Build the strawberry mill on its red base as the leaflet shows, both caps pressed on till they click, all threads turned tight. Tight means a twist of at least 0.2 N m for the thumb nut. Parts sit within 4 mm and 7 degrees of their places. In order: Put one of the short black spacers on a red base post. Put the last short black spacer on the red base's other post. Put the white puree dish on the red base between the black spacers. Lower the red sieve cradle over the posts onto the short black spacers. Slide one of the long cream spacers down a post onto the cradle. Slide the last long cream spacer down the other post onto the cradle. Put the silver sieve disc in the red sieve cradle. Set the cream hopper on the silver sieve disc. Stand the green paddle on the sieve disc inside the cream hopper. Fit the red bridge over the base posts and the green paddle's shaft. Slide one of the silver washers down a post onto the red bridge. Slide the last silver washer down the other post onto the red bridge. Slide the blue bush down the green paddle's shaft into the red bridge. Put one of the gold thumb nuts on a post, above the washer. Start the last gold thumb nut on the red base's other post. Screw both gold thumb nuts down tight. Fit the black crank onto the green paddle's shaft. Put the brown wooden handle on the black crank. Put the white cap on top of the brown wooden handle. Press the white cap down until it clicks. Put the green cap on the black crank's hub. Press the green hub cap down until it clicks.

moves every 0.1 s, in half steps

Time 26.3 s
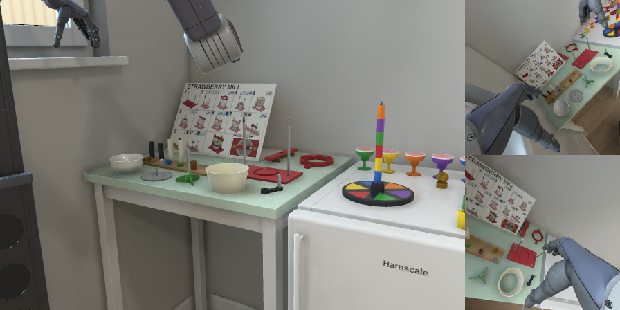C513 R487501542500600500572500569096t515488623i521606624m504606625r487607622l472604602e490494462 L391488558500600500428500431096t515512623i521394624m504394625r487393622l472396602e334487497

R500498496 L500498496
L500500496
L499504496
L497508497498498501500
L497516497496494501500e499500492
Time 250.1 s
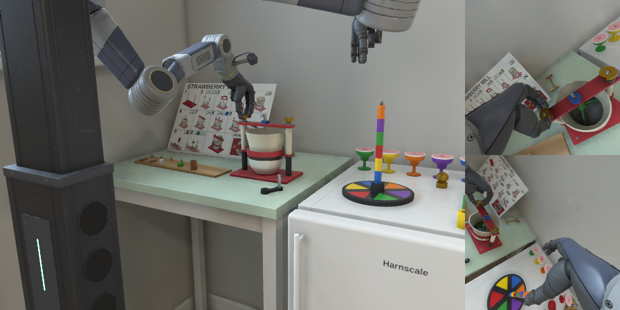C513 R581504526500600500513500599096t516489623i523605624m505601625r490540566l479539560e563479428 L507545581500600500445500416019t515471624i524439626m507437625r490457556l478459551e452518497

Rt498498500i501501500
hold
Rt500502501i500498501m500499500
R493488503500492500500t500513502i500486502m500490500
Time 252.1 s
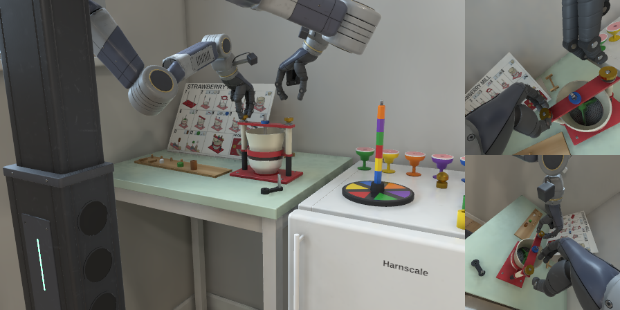C513 R541531558500600500420500560038t515520624i523573626m506574625r490540567l478539560e558487468 L507545581500600500445500416019t515471624i524439626m507437625r490457556l478459551e452518497

R480546510500480500500
R492536501500488500500
R495522498
R497510499
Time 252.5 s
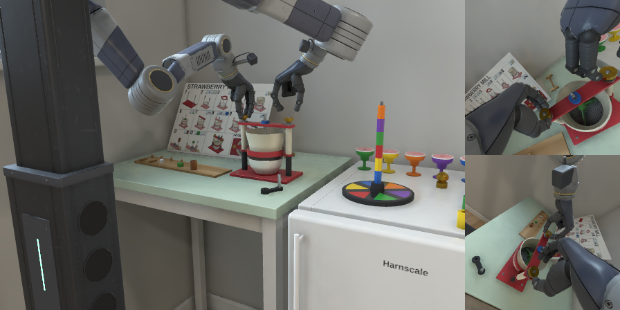C513 R540538559500600500416500554038t515520624i523573626m506574625r490540567l478539560e556490472 L507545581500600500445500416019t515471624i524439626m507437625r490457556l478459551e452518497

hold
R497500499
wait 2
R497500497i500498499
R498510496t500504500i500495499m500495500
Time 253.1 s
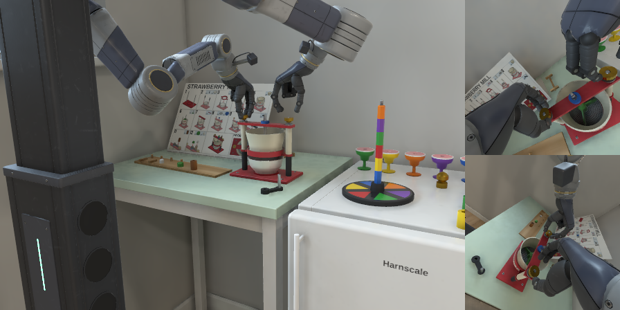C513 R540538559500600500416500554038t515520624i523573626m506574625r490540567l478539560e555491472 L507545581500600500445500416019t515471624i524439626m507437625r490457556l478459551e452518497

R499522498i500496500
R497528499t500504500
R497524499t500503500r500500499
R499514498t501512498i500495499m500495499r500500497l501501498
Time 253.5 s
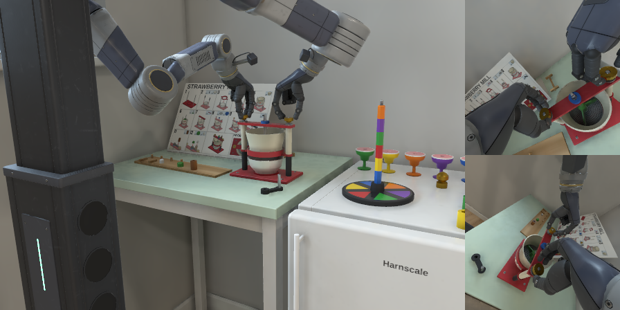C513 R540543559500600500416500554029t515524624i523569625m506569625r490540567l478539560e554493472 L507545581500600500445500416019t515471624i524439626m507437625r490457556l478459551e452518497

Rt500501500i500498500m500499500r500500499l500501500
Rt500507498i500495499m500496499r500500499l500501499
Rt499496501i500502501m500502501r500500501l500500501
Ri500501501m500497501r500500501
R495498498500502500500t500501500i500499500m500499500 L495500498
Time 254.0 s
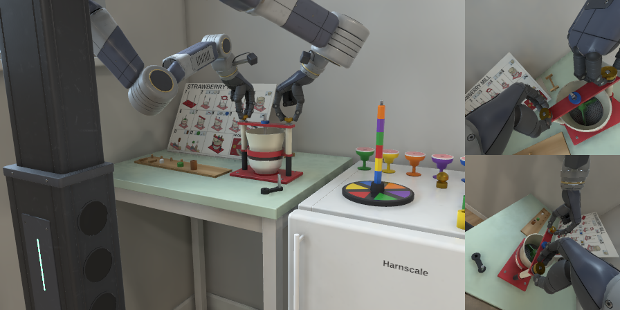C513 R540545559500600500416500554026t515526624i523567626m506567625r490540565l479539559e554494472 L507545581500600500445500416019t515471624i524439626m507437625r490457556l478459551e452518497

R497498497500506500500t501511498i500494498m500495498r500500498l500500498 L495500498498504501500t503482494i498511496m499510496
R497498499499510498500t501518495i499490497m500493497r500500497l501500497 L495500498498508501500
R497498499500514500500m499492497r500500497e505498491 L495500498500514500500t503483495
R497496499502526499500r500500497l501501497 L495500498500528500500i498511497
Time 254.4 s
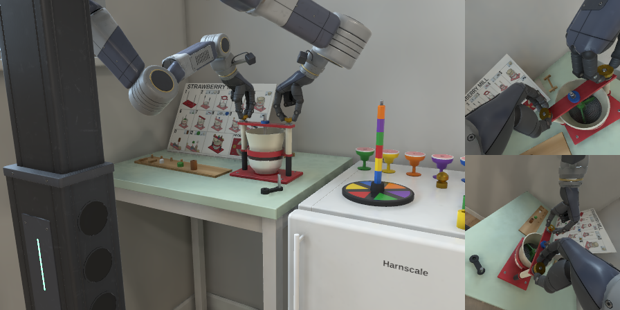C513 R540545559500600499420500560020t515529624i524564625m506565625r490540563l479539557e555494470 L507545581500600500440500420019t516471624i524438626m506437625r490457556l478459551e452519498

R497496499502542499500t501515496r500500497 L495500498500544500500
R497498499500564500500r500500497l500500498 L495500498500564500500
R496498500500582500500r500500497l500500498e497530451 L495500498500582500500t500484495m500509496e507490553
R496498500500590500500e478552462 L495500498499590498500
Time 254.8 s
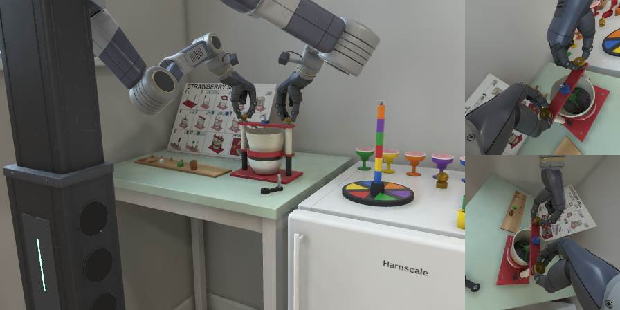C513 R540545559500600500448500586019t515530624i524564625m506564625r490540560l479540554e555499460 L507545581500600500415499448018t518470624i524438626m506437625r490457556l478459551e452518506

R497498499500590500500r500501498l500501498 L495500498499590498500
R497498499499590498500e474538495 L496500500499590498500
R498498501499590498500 L496500500499592498500
R498498501500594500500t503514496r499501499l500501499 L496498500500594500500t498484495i498509497
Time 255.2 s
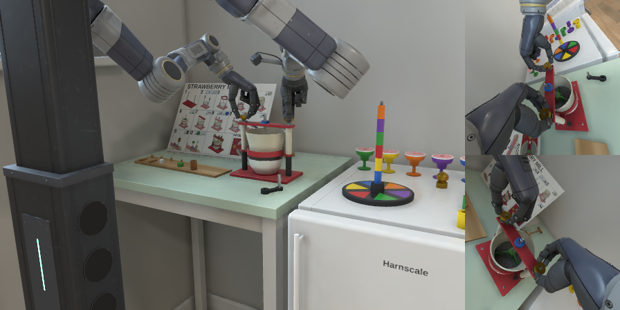C513 R540545559500600499514501599019t514530624i524564625m505564625r490541558l479541552e549508458 L507545580500600499401500514018t518471624i524439626m506437625r490457556l478459551e454512522

R500498500500598500500e469518552 L496498500500598500500
R500498500499596498500 L496498500499594498500
R499498498499580498500r500501499l500500499 L496498502499578498500
R499496498499568498500 L498498501501564497500
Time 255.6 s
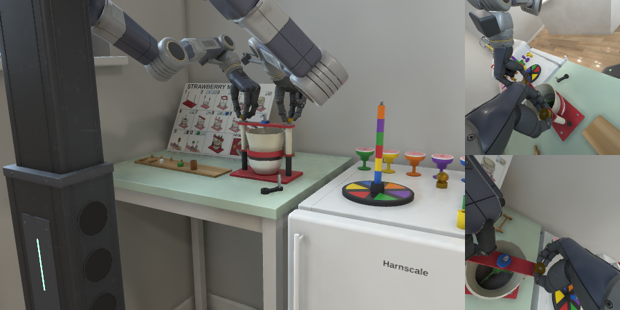C513 R540545559499600500575500566019t514530624i524564625m505564625r490542557l478542552e542512469 L507545580500600499434500575018t517471624i524439626m506437625r490457556l478459551e455499540

R499496498499558498500e482488555 L497498499501556497500
R499496498499536498500 L497498499502534499500
L497498499502512499500
hold
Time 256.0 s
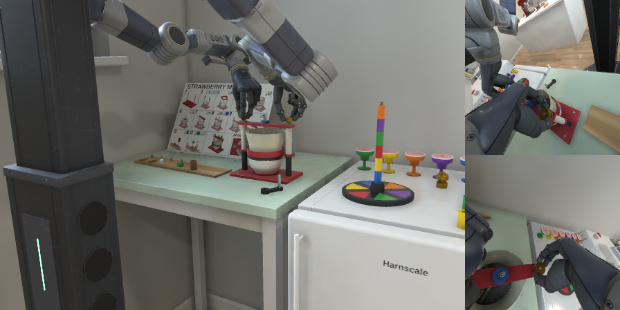C513 R540545559500600500593500537019t515530624i524564625m505564625r490542556l478542551e539511476 L507545581500600499463501593018t516471624i524439626m506437625r490457556l478459551e455490547

hold
R499498498500496500500t502511497i499494498m500495498r500501500 L499498498500494500500t499488497i498507498m500507498
R499498498500490500500t500504499i500498499m500498499 L499498498500488500500t500496499i499503499m500502499
R499496498500476500500t500499500i500501500m500501500r500499500 L499498498502474499500t500501500i500499500m500499500
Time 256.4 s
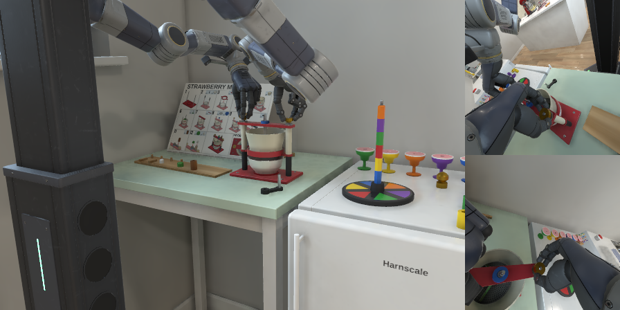C513 R540545559500600500591500540020t515529624i524564625m505564625r490543556l478542551e540511475 L507545581500600499460501592019t516471624i524438626m506436625r490457556l478459551e455491547

R499498498500458500500t500498500i500502500m500503500r500499500 L499500498502456499500t500502500i500498500m500498500e505546459
R497498499500436500500i500503500 L499500498500434500500t501503500i500497500m500498500
R497500497500418500500i500502500e530496442 L499500498500418500500t501503500m500498500
R497500497500408500500t499500500i500501500 L498500496500408500500
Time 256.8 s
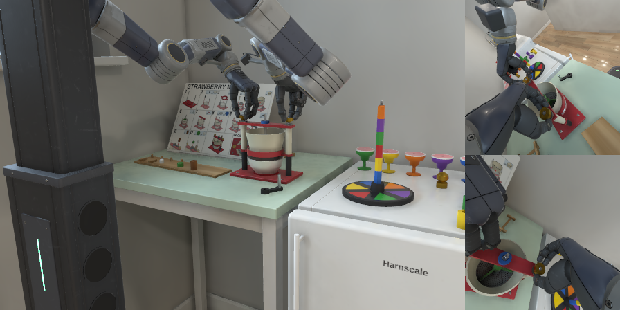C513 R540545559500600500564500577025t515527624i524567625m505567625r490542556l478542551e545511465 L507545581500600499423501564026t516474624i524435626m506433625r490457556l478459551e455505534

R499498498500402500500 L498500496501402502500t500500499
R499498498501404502500 L497498499501404502500t499499500i500496499r500502502l500501502e494544418
R497498499501408502500t500499500m500501500r500498502l500499501 L497498499500408500500i500497499r500502506l501502505
R497498499500408500500i500501500r500499506l501498505 L497500499500410500500t499500501r500500505l500501504
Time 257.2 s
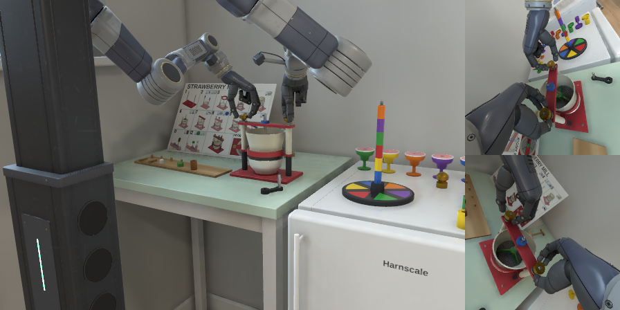C513 R540545559501600499497501600026t515526624i524567625m505567625r490541557l478541551e551506457 L507545580500600500400500496027t516474624i524432625m506432625r490459558l478460553e453516516

R498498501500408500500r500499506 L496500500500410500500r500500503e491522432
R496498502499408503500 L497498499500408500500r500500502l500500502
R496498500501404502500m501501500r500500502l500500503 L499498498500406500500r500500502
R496498500501400502500r500500502 L497498499500402500500r500500502
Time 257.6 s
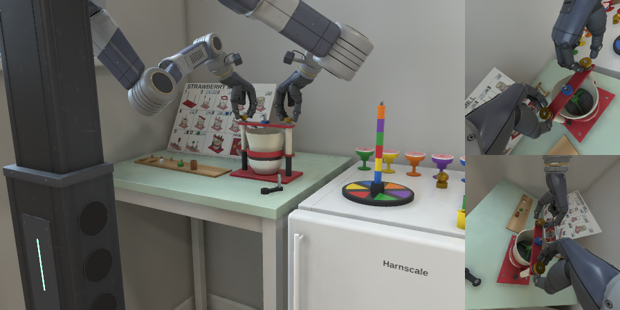C513 R540545559500600499440501580027t515526624i524568625m505568625r490540562l479540556e554499466 L507545581500600500421500439028t516475625i524432625m506432625r490459562l478460556e451520501

R496498500500400500500r500500502 L497500499498400501500r500500502l501500502
R496498500502404499500r500500502l500500502 L499500498498404501500r500500502
R496500500500408500500r500500502e456440609 L499498498501408502500r500500502e539460490
R497498499500420500500 L499498498501420502500l500500501
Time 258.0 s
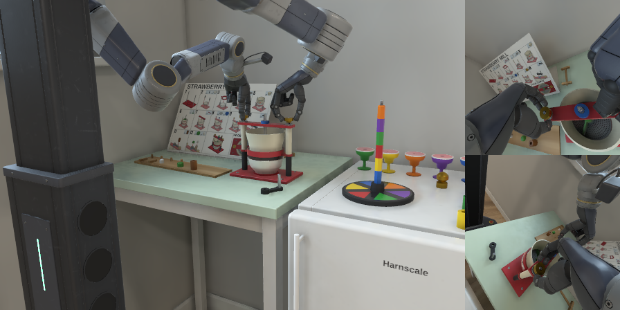C513 R540545559500600499400500509028t515526624i524568625m506568625r490540565l478539559e547488488 L507545581501600499492500400028t516475625i524432625m506432625r490459565l479460559e456515495

R497496499502454499500 L497498499501454502500r500501501
hold
R498498494499498498500
hold
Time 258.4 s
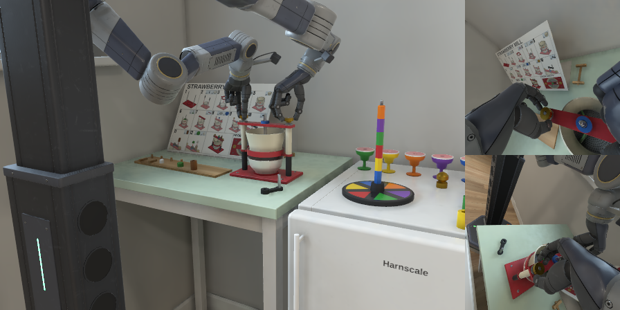C513 R540545560500600500401500488028t515525624i524568625m506568625r490540566l478540559e543484495 L507545581500600500512500401028t516475625i524432625m506432625r490460566l478460559e459512496

hold
R497500499
hold
hold
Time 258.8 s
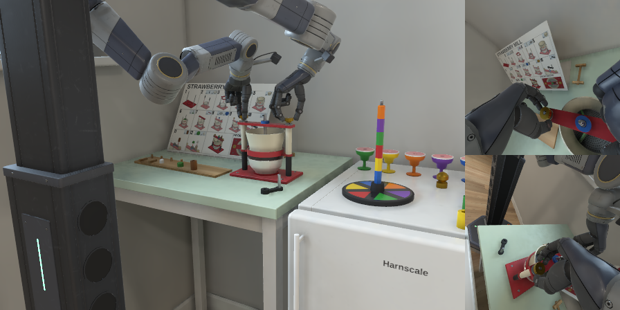C513 R540545559500600500401500488028t515525624i524568625m506568625r490540566l478540559e543484495 L507545581500600500512500401028t516475625i524432625m506432625r490460566l478460559e459512496

L497500499
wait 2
Ri500501500 Lt499498500m500501500
R495498498500502500500t500505500i500497500m500496500 L497498499t499494500i499504500m500505500
R495498498500506500500 L497498499499502498500
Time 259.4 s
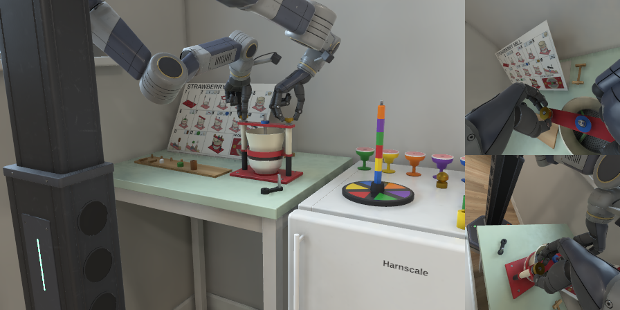C513 R540545560500600500401500489025t515527624i524567625m506566625r490540566l478540559e543484495 L507545581500600500511500401023t515472625i524433625m506435626r490460566l478460559e459512496

R497498497500510500500 L497496499499508498500t500494500i500504500m500506500
R494498496500514500500t500499500i500497501m500496501 L497498499500514500500t500500499i500505500m500500499
R495498498500526500500i500496501 L497498499500526500500t501494498i500501499m500503498
R497500497500542500500i500495500m500501500 L497498499500544500500t501487496i499504498m500506497r500499498l501500498
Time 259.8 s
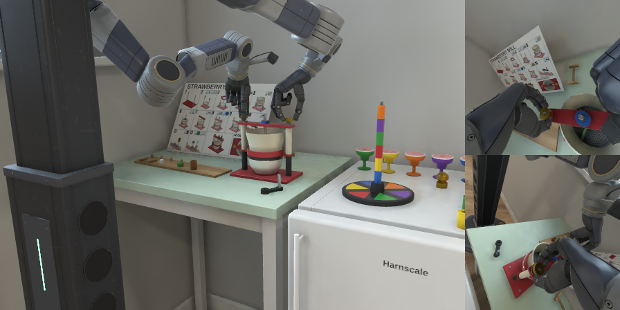C513 R540545560500600500400500506023t514526625i524563626m506563626r490540566l478540559e546487490 L507545581500600499495499400021t515471625i524435625m506436625r490460566l478460559e457513495

R498500496500568500500t501502499i500498499m500499499e536536425 L497498499500568500500t501482495i499505498m500508497r500500497
R498498496500588500500t502509498i499497498m500495498r500500499l501500500 L497498499501588497500i499506499r500500497l501499497
R498498496500596500500t502515497i498494498m500492498r500500497l501500498 L497498499501596497500t500484496r500500497
R497498499500598500500t502519495i498491497m499490496e515540411 L497498499502598499500t500483495i499507498m499509497r500500497l501500498e493508542
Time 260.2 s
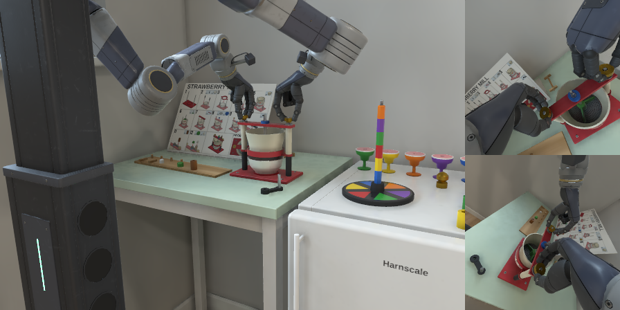C513 R540545559500600499425501566019t514529624i524562625m507564626r490540564l479540558e553496471 L507545581500600499435499424019t516470624i524435625m506436625r490460562l479460556e452519498

R497498499500596500500m499489496r500500497l501500497 L499498498500596500500i499508498r500500497l500500498
R497498499502594499500r500500497e492540443 L499498498499594498500l500500498
R497498499502592499500t502516496l500500498 L499498498499594498500t500485495i499506498m500508497r500499497l500500498
R497498499500592500500r500500497l500500498e478536483 L499498498501592497500t500486496i499505498m501507497l500499498
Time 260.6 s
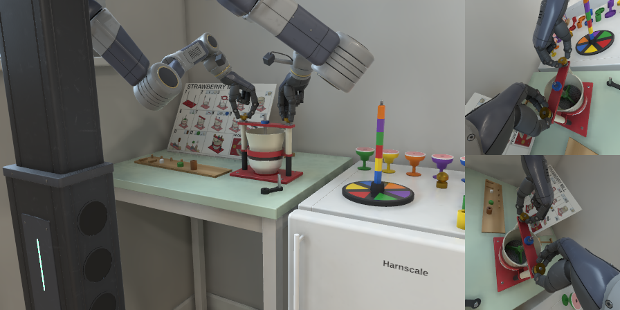C513 R540545559500600500486500599019t514529624i524562625m506563626r490540561l479540555e552505458 L507545581500600500401499486019t515470624i524436625m506437625r490459559l479460553e453517511

R497498499500592500500 L499498498501592497500t500484495i499506498r500499498l500499498
R499498498500592500500t502516495r500501497l500501498 L499496498499592498500r500499498l500499498
R498498496500596500500 L499496498500594500500t499486496i499504499m500506498e512444586
R497498497499598498500r500501498l500501498 L498496496502596499500t500484496i499505499m499507498r500499499
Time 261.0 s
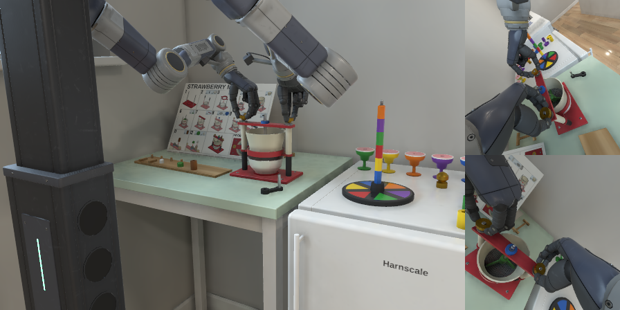C513 R540545560500600500555500584019t514529624i524562625m506563626r490541558l479541553e545512461 L507545581500600500416500555020t515470625i524436625m507436625r490458556l478458551e455508529

R498498496499588498500t502514496i499492498m500490496l500501498e473502565 L498496496501588497500t500482494i499506498m499508497r499499499
R498498496500574500500t502516495m500489495r499501498 L498496496499572498500i499507498
R498498496498566501500l500501499 L498496496500564500500r500499499
R497498497497550499500t501511497i498494498m500492496r499501499 L498496496500550500500
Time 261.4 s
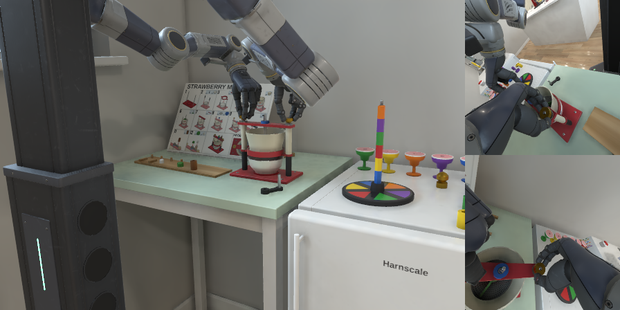C513 R540545560500600500590500543019t514529624i525562625m507563626r490542556l478542551e539513473 L507545581500600499457500590019t516470624i524435625m506436625r490457556l478458551e455494544

R497498497499524498500m499491496r500502499 L498496494500524500500t499484495r500499500
R496496495500506500500t501513496i498493498m499490496 Lt499486496i499506498m500507497
Rt502515496i499492498r500501500 L498496494t498488497i499505499m500506498
Rt502516495i499491497m500489495
R497498497 Lt498487496
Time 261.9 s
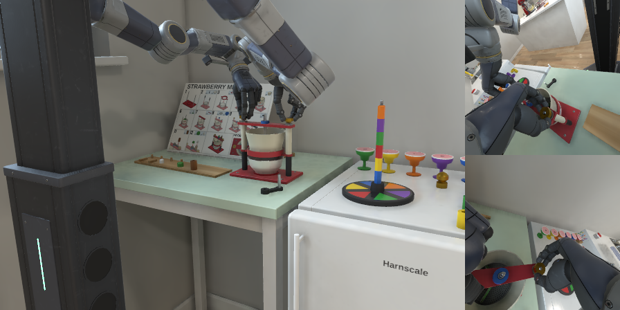C513 R540545559500600500593500537019t514530624i524563626m506564626r490543556l478542551e538512476 L507545581500600499463500593019t515470625i524435625m506436626r490457556l478458551e455489548

Rt500508498i499495499m500493498 L496496495501498497500t499493498i500503499m500504499
R497498497500494500500t500501500i499500500m499499500 L496498495501494497500t500499500i500501500m500501500
R497498497500484500500t500499500i499502500m499501500 L498498494500484500500t500502500i500499500m500499500
R497498497498468501500t500497500i500503500m500503500e517496478 L498498494498470501500t500503500i500497500m500497500
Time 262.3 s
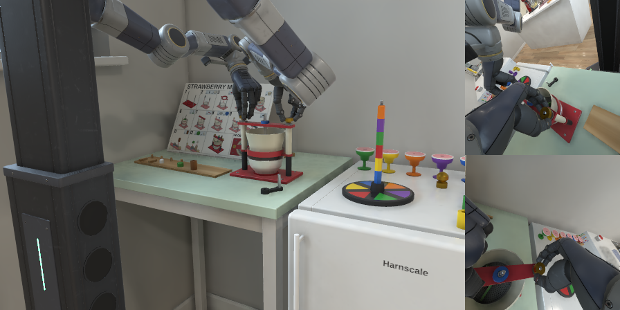C513 R540545559500600500591500542021t515528624i524564626m506565626r490543556l478542551e538513475 L507545581501600500457500590022t515472625i524435626m506435626r490457556l478458551e455493545

R498498496498448501500t500496500i500503500m500504500 L497498497500450500500t500503500i500496500m500496500
R499498498500428500500 L497498497500428500500
R499500498500414500500t500499500i500503500r500499501l500499501e531494439 L496500495501414502500t500502500i499500500r500501501l500500501e502564426
R498500496500406500500m500500499r500500503l500500503 L497500497500406500500t500501500i500501500r500502503l500501504
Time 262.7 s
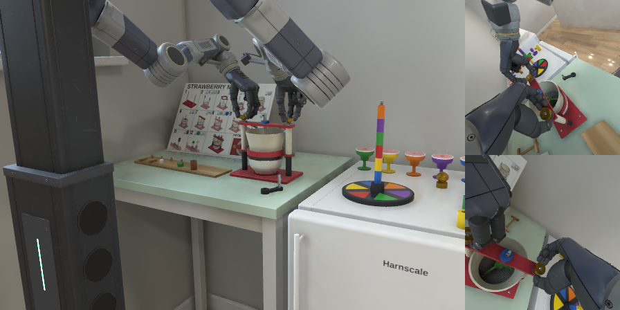C513 R539545559500600499565501576028t515525624i524567626m506569626r490543556l478542551e544512464 L507545581501600500424501564028t515474625i524431626m506432626r490457556l478458551e455506532

R499498498501402502500i500501499r500499504l500499504 L497500499500404500500m500500499r500503504l500501503
R500498500501406502500r500497505l501497504 L497498499498406501500r500501506l501502505e493540421
R500498500503408501500r500498506l501498505 L498498501498408501500l500500503
R500498500501410502500 L498500501500410500500r500500503l500500503
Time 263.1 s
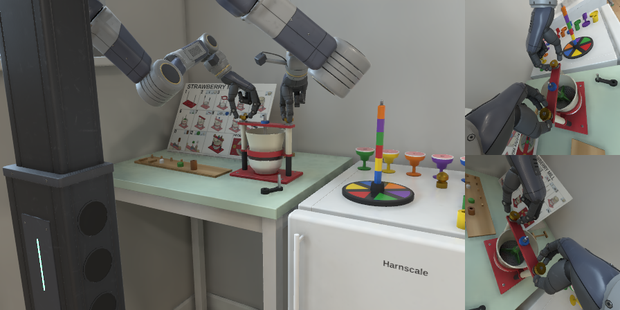C513 R540545559500600499490501599028t515525624i524568625m506568625r490540562l478539556e551506457 L507545581500600499401500488028t515475625i524432625m506432625r490459562l478460556e453516514

R498496501500410500500r500501503 L497500499501410502500r500500502l500500502e491520432
R496496500500406500500r500500502l500500502 L497498499501408502500r500500502
R497498499501402502500 L497498499500404500500r500500502
R498498501501400502500 L497498499500400500500l501500501
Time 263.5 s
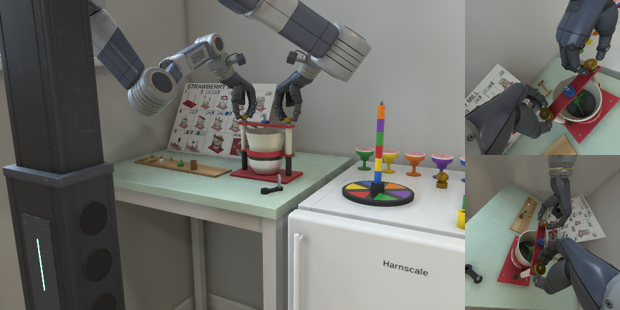C513 R540545559500600499427501568028t515525624i524569625m506568625r490541566l478539560e553499468 L507545581500600500432500426028t515475625i524432625m506432625r490459565l478460558e451519500

R496498502502400499500 L499500498498400501500
R496498500502404499500e468440606 L499498498500406500500r500500501e535464481
R497500499500410500500 L499498498501410502500l500501501
R497498499500434500500 L499498498501432502500
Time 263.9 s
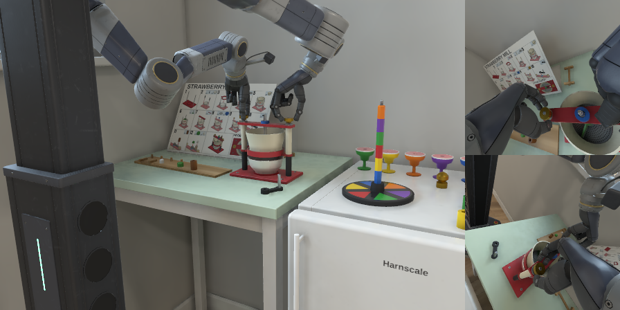C513 R540545559500600500400500502028t515525624i524569625m506568625r490540566l478539560e546487490 L507545581501600500499500400028t515475625i524432625m506432625r490459566l479460559e457513495

R495496498500470500500 L496496500501468502500
hold
L498498496
Rt501500500
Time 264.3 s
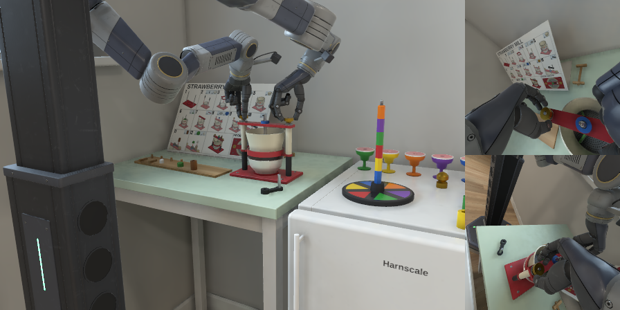C513 R540544559500600500401500488028t514525624i524569625m506568625r490540566l478539560e543485495 L507545581500600500513500401028t515475625i524432625m506432625r490460566l478461560e459511496

hold
hold
R497500499t500504500i499497500m501496500 L496500502499502498500t500494500i500505500m501504500
R497502499501502497500t500505500m501495500 L496500502499506498500t500493500m501505500
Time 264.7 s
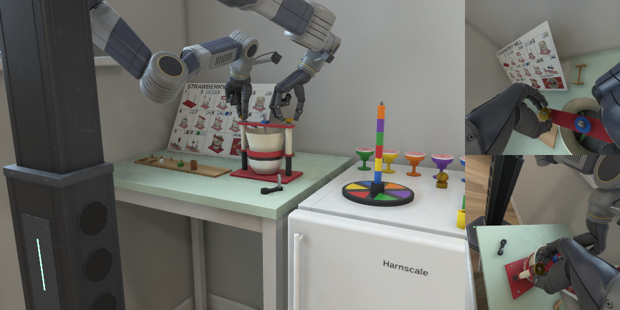C513 R540545559500600500401500489027t515526624i524568625m506568625r490540566l478539560e543485495 L507545581500600500512500401026t515474625i524433626m506433625r490460566l478461560e459511496

R496500500501508497500i500496500m500495500 L496500500500510500500t500493500i500506500m500505500
R495498498500514500500t500499500i500496500m500495500 L497500497500514500500t500499499i500506500m500505500
R497498497501526502500m499500500 L497500499500528500500t500493498i499503499m500502499l501500499
R497498497500542500500i500496501m500501500 L497500499500544500500t500487496i498505498m500505498r500500498l501499498
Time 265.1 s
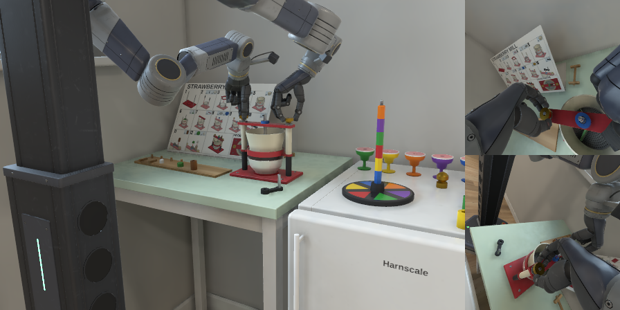C513 R540545560500600500400500501023t515526625i524564625m506563626r490540566l478539560e545487491 L507545581500600500498500400021t516473625i524437626m506437626r490460566l479461560e457513495

R498500496500568500500t500508499i500499500m500497499l501500499e538536424 L497500497500566500500t501480494i498507497m499506497r500500497l501500497
R499500498500588500500t501513497i499497498m500494498r500500497l501500497 L496500500500586500500t501480494i499509497m499507497r500500497l501500497
R497498499502596499500i499496498 L496500500500596500500r500500497
R497498499502598499500t502512497i499494498m500493497r500500497l501500497 L496500502499598498500t500482495r500500497l501500497e493510542
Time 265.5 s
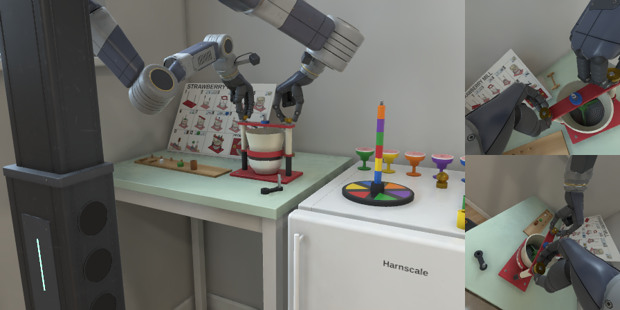C513 R540545559501600500418501558020t514529624i524564625m506564626r490540564l479539557e552497472 L507545581499600499442499419019t516470624i524437626m505437625r490460563l479461556e452518498

R496498500500598500500t502513497m500492497r500500497l501500497 L496498502499598498500r500500497
R496498500501594502500t502515496i499492498m500490496e490540444 L498498501501596497500
R496498500503592501500t503516495r500500497l500500498 L498498501501592497500r500499497l500500498
R495498498500590500500r500500497l500500498e477536481 L497498499499590498500
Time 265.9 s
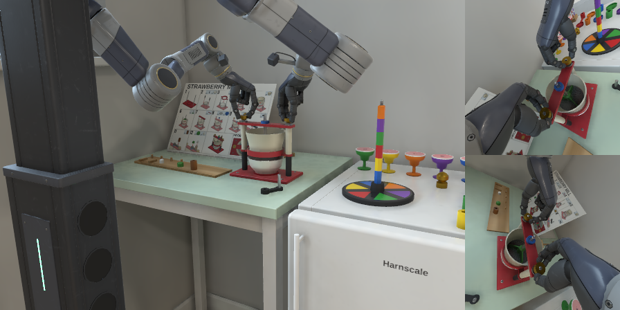C513 R540545559500600500477500597019t514529624i524563625m507563625r490540560l479539555e551506458 L507545581500600500403500478019t516471625i524437625m505437625r490460560l479461554e453517511

R496498500500592500500l500500498 L497498499500594500500
R496498500500596500500 L498498501500598500500t499481494r499499498l500499499e515452589
R496498500500598500500r500501498l500501499 L498498501499598498500
R496498500499600498500 L497498499499598498500
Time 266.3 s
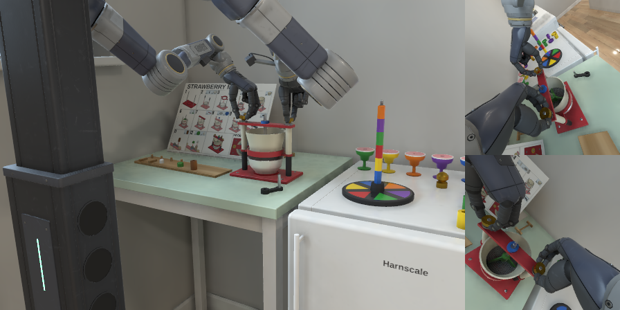C513 R540545559500600501539500592019t515529624i524563625m507563625r490540558l479539553e544513461 L507545581500600500408500540019t516471625i524437625m505437625r490459557l479460552e455508529

R496498500499588498500e473500565 L497498499500586500500r500499499l500499499
R496496500497570499500r499501499l500501499 L497498499500570500500
R496496500497560499500 L499498498500560500500
R496496500499550498500 L497498499500548500500
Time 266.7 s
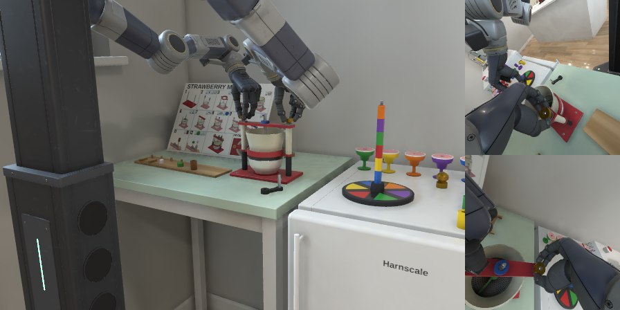C513 R540545559500600500585500553019t515529624i524563625m507563625r490541557l478541552e539514473 L507545581500600500448501585018t516470625i524437625m505437625r490458556l478459551e455494544

R496496500499526498500m499490496r500502499l500501499 L497496497500526500500
L497496497
R497496499498500501500
L497498497
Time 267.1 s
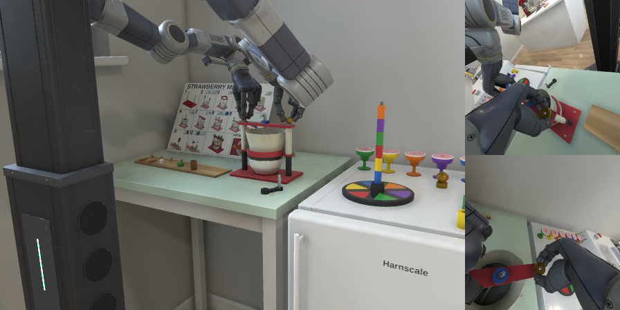C513 R540545559500600501593500538019t515529624i524563625m506563626r490543556l478542551e537513475 L507545581500600499463501593018t516470625i524437625m506437625r490458556l478459551e455490548

hold
Rt502510498i499496499m500494498 Lt499489497i499506498m500504498
R496496500500496500500t500502500i500499500m500499500 L497498497501496502500t500498500i500501500m500501500
R496496500500486500500t500499500i500501500m500501500 L497498497501486502500t500501500i500499500m500499500
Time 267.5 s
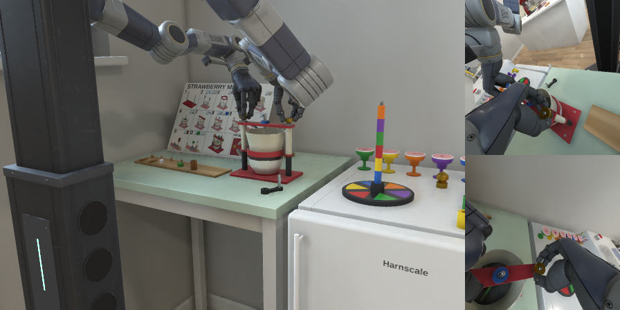C513 R540545559500600501592500539020t515528624i524564625m506564626r490543556l478542551e537513475 L507545581500600499462501592020t516471625i525436626m506436625r490458556l478459551e455490548

R497498499499470498500t500498500i500503500m500502500 L497498497500470500500t500503500i500498500m500498500
R497500497497452499500t500497500i500504500m500503500e520500466 L497498497500452500500t500503500i500497500m500497500
R498500496498432501500 L497498497501432502500t500503500i500497500m500497500
R499498498500418500500t500499500m500502500e530496442 L497500497501418502500e503560428
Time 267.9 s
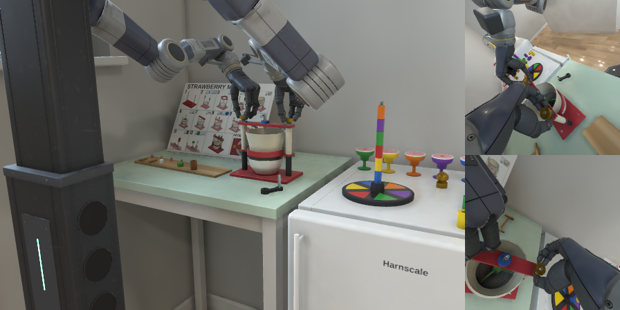C513 R540545560500600500573500569027t514525624i524567626m506567626r490543556l478542551e541514467 L507545581500600499432501573026t516474625i525433626m506433625r490458556l478459551e455502538

R498500496500408500500m500502499r500499502l500499501 L498500496500410500500i499498500r500501502l500500503
R498500496500404500500m500501499r500496504l501497503 L497498499500404500500i499499500r500502506l500501503
R499500498500406500500r500499505l500499504 L497498499500404500500t499500500m501500500r500500505l501502506
R500498500500408500500i499501500r500499503l501498504 L496498500501408502500r500501503e494534422
